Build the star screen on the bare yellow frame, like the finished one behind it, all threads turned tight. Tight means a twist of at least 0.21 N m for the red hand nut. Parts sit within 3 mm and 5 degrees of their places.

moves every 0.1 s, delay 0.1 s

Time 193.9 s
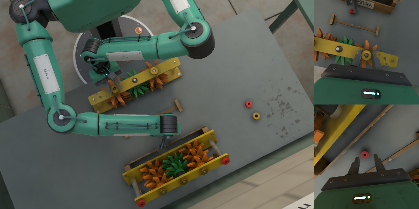C581 R521830276500600500400500508044e430759279 L469799314528586458416500445031e540722337

L501511500501482501500
L501511500501485501500
L501510500501491501500
hold
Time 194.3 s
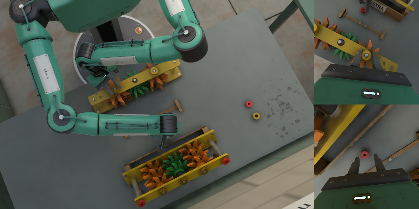C581 R521830276500600500400500508044e430759279 L469801315537586465431500428031e536723335

hold
L500501499500500500500
hold
hold
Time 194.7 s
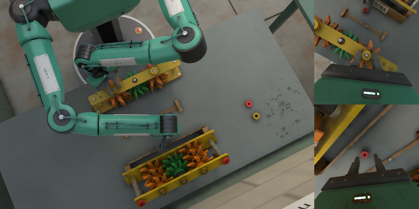C581 R521830276500600500400500508044e430759279 L469801314537586465432500427031e536723335

hold
hold
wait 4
L500501500500500500511
hold
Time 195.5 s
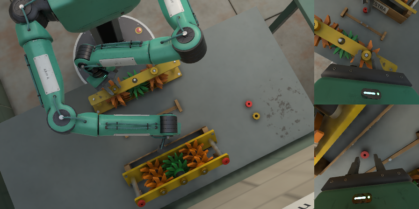C581 R521830276500600500400500508044e430759279 L469801314537586465432500427031e536723335

hold
hold
L501496499501500501500
L502487499
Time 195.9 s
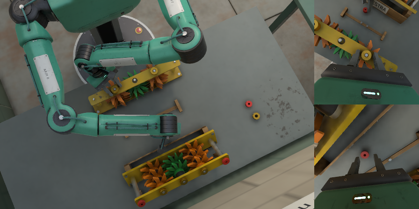C581 R521830276500600500400500508044e430759279 L469801315537586465432500427042e536723335

L510480498501500500505
L526476496500501500500
L541480494500502500500
L551491492500502500500
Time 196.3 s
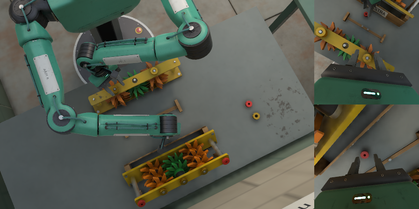C581 R521830276500600500400500508044e430759279 L476792313536587465431500428047e548718341

L555502491500503500500
L555508491500503500500
L554511492501503500500
L553512491501504499500
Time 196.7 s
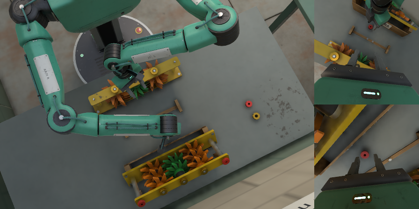C581 R521830276500600500400500508044e430759279 L499793310534587464428500431047e570721354

L553512491500504499500e541508534
L553512491500504500500e539509537
L553512492500504500500e536511538
L553512491500505500500e534513539
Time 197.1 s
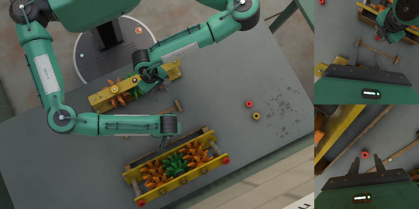C581 R521830276500600500400500508044e430759279 L522798307532587462424500435047e586726369

L553512491500505500500e530512539
L553512491500504500500
L553512491500504499500
L553512491500505499500
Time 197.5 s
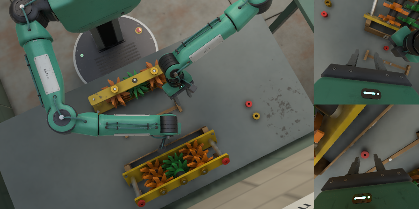C581 R521830276500600500400500508044e430759279 L543802303530587460420500440047e596730382

L553512491500505500500
L553512491500504500500
L553512491500504500500e510509525
L552512490500505500500e508507522
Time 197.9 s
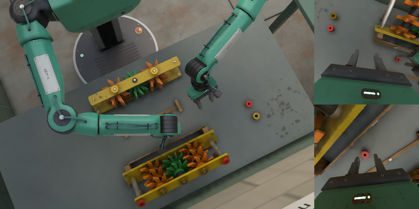C581 R521830276500600500400500508044e430759279 L569808300527587458416500446047e604736398

L552512490500504500500
L553512491500504500500
L553512491500504499500
L553512491500503499500
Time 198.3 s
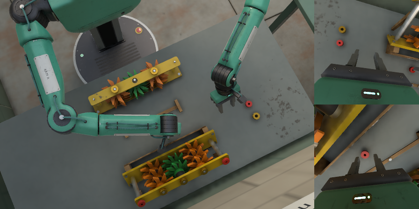C581 R521830276500600500400500508044e430759279 L592813296524587457412500452047e606741405

L552512491500503500500
L553512491499503500500e501506501
L547514492499503500500e500506496
L536518493500502499500e499509493
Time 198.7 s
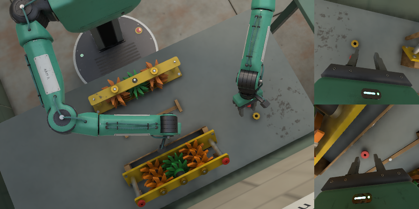C581 R521830276500600500400500508044e430759279 L615818293522587455410500456047e607744406

L523520495
L512516497
L504510499
L501505500
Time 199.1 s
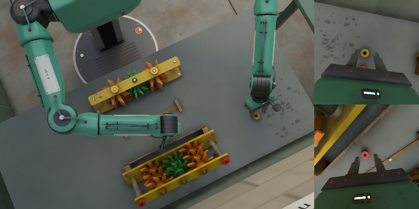C581 R521830276500600500400500508044e430759279 L624825291521587455410500457047e607747403

hold
hold
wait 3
L498500499
hold
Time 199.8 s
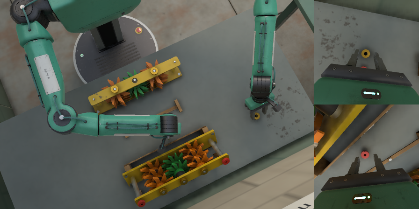C581 R521830276500600500400500508044e430759279 L624826291522587455410500457047e606748403

hold
L499500500
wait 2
L501504498
L503509497
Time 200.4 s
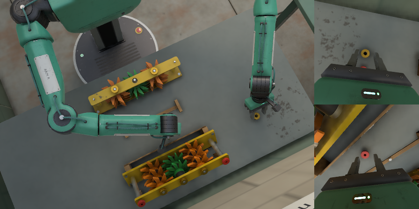C581 R521830276500600500400500508044e430759279 L624826291522587455410500457047e606748403

L503512497
L501512499
L499510499
L499509500
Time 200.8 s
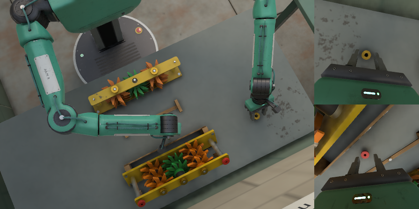C581 R521830276500600500400500508044e430759279 L625830291522587455410500457047e606750402

L499507500
L499504499
L499501499
hold
